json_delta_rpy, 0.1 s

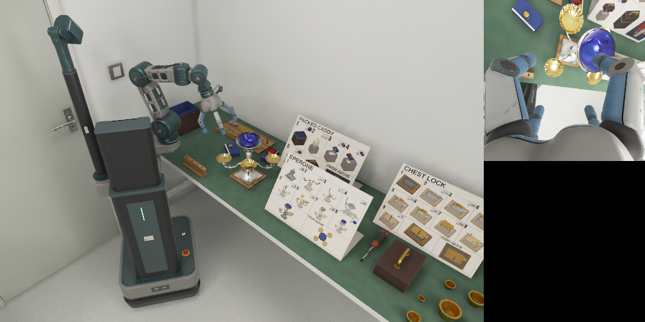R -47 -416 1130, -8 -29 -95, -100 -3 9, 134, tips 0 -77 157, 77 0 158, 0 77 158, -77 0 158. Base. Camera -1439 -217 2001, 77 -17 -62, -22 -98 0

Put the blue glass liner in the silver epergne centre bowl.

{"done": true}
